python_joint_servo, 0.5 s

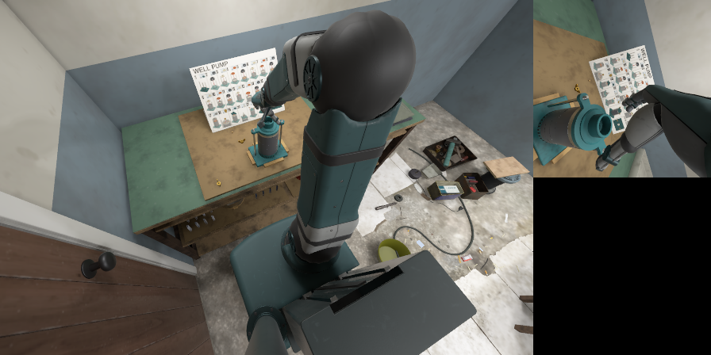R joints 11 8 127 2 -37, 544 -105 259, 12 -39 -91, 96 30 0, 96, tips 15 -12 123, 21 104 125, 4 100 126. Torso joints 692. Base. Head -24 60. Camera 1 145 797, 46 -21 -86, -41 -91 0
arm.servo_j([0.197, 0.133, 2.213, 0.042, -0.640])
arm.gripper.move(0.096)
arm.move_thumb(0.015, -0.012, 0.123)
arm.move_index(0.021, 0.104, 0.125)
arm.move_middle(0.004, 0.100, 0.126)
torso.move(0.692)
base.move(0.000, 0.000, 0.000)
head.move(-0.425, 1.042)

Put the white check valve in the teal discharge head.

arm.servo_j([0.209, 0.156, 2.190, 0.044, -0.617])
arm.gripper.move(0.078)
arm.move_thumb(0.015, 0.002, 0.124)
arm.move_index(0.021, 0.090, 0.125)
arm.move_middle(0.004, 0.093, 0.125)
